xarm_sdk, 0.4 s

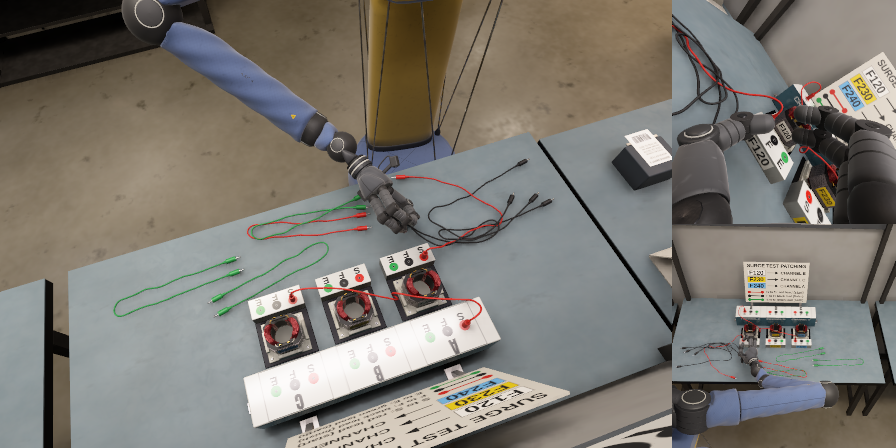R 735 -221 109, 83 52 -21, 49 -50 71, 21, tips 0 -23 159, 15 21 160, -15 21 160. Base. Camera 1164 -423 992, -46 2 -89, 14 99 -5
arm.set_servo_cartesian([734.6, -221.1, 109.4, 106.3, -41.9, 111.0])
arm.set_gripper_position(116)
arm.move_thumb(0.0, -22.7, 159.1)
arm.move_index(15.2, 20.6, 159.9)
arm.move_middle(-15.2, 20.6, 160.2)
base.move(0.0, 0.0, 0.0)

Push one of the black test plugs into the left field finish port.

arm.set_servo_cartesian([712.2, -225.7, 118.9, 112.4, 1.7, 130.1])
arm.set_gripper_position(118)
arm.move_thumb(0.0, -23.4, 159.0)
arm.move_middle(-15.2, 20.4, 160.3)
base.move(-0.1, 0.0, 0.0)
